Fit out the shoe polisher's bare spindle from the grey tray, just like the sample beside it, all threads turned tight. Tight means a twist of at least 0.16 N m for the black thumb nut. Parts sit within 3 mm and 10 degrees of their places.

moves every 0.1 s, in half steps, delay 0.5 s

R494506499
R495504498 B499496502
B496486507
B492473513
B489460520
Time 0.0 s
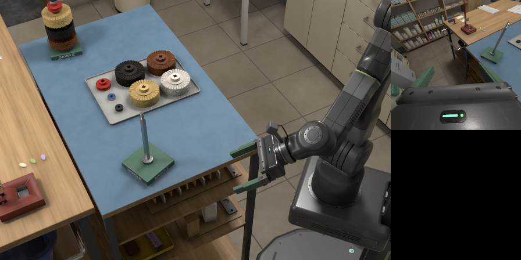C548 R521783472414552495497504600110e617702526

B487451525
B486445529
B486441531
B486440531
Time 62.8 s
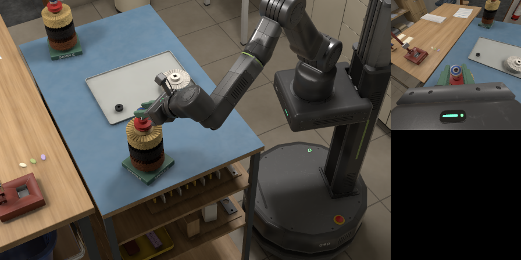C548 R455792537428555542551500586028e557724570

R498530504
R498534504
R498536504500500496500
R498534504
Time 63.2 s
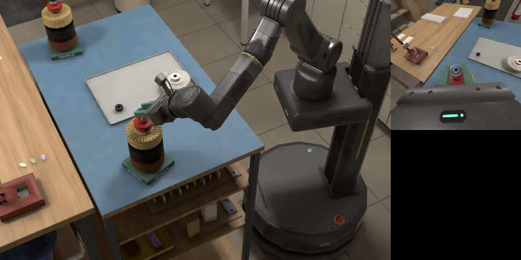C548 R455792537428556542551500586027e557724570

R498532505
R498530505
R498528505498500495500
hold
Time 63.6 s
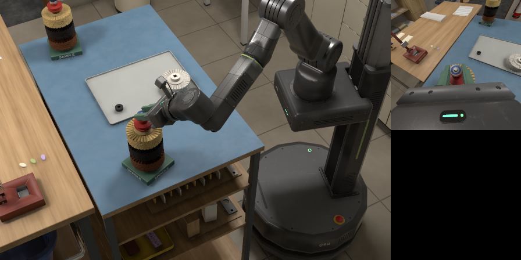C548 R455796537429556542551501586027e556725570

R498522504500500496500
R501514503499500497500
R501508503499500497500
R501504503500500500500
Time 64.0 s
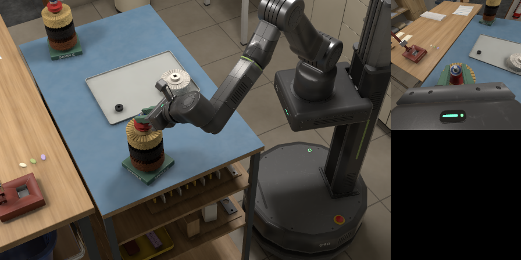C548 R455797537428556542551501586027e556726569

hold
R501502503
hold
hold
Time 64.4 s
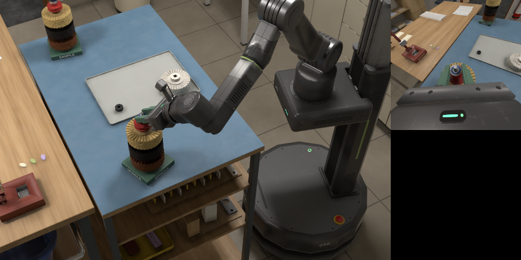C548 R455797537428556542551500586027e556726569

hold
R502502501498500499519
hold
hold
R503504503
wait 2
R507494499
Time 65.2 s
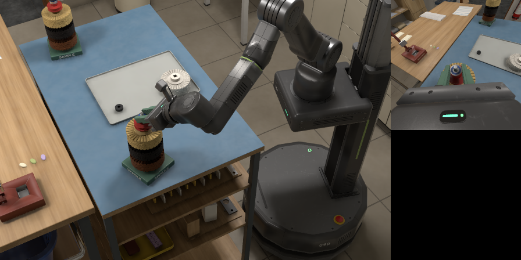C548 R455797537428555542551500586027e556726569

R517488492
R533480484
R551472479
R556470492497500497500
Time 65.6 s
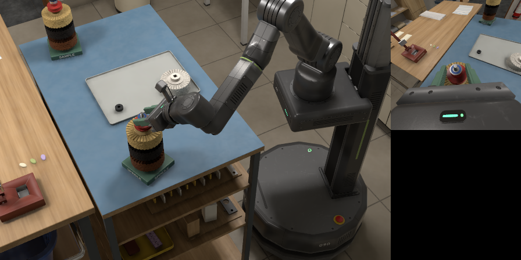C548 R455798537429556542551500586046e556726569

R551476523494500489500
R537488560490502483500
R519504590487504479500
R501520597486504478500
